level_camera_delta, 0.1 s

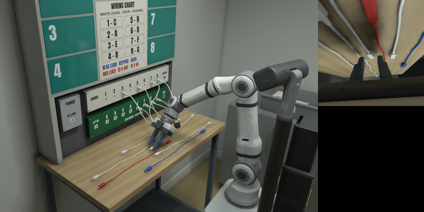R -13 745 1214, -49 75 -45, 68 1 -73, 28. Base. Camera 774, 1 41 91, 100 -2 0

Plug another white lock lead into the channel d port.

R499513498 B500500500
